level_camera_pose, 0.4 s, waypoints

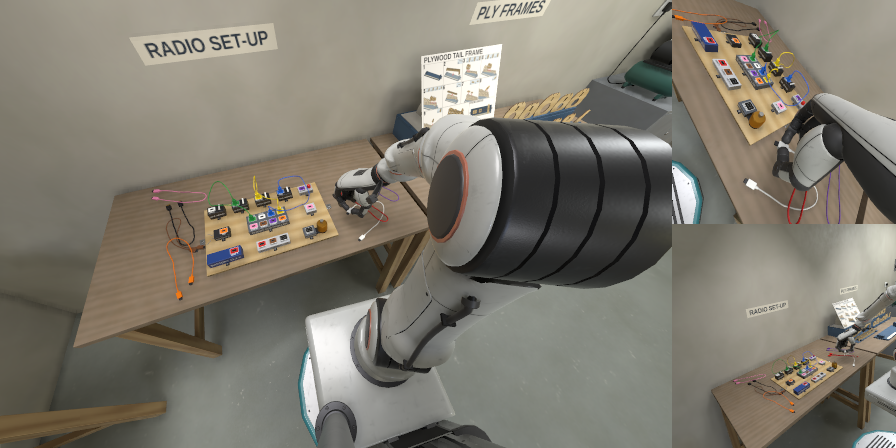R 51 607 492, 0 100 -6, -78 4 63, 0, tips 24 51 154, 26 81 156, 9 64 89, -14 60 80, -31 59 72. Base. Camera 715, 0 81 59, 100 0 0
R513652373500600494422504563000t500500500i500500500m500500500r500500500l500500500 B500500500

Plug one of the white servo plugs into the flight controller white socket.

R500643378502599487404505529001t501506497i501492496l501500500
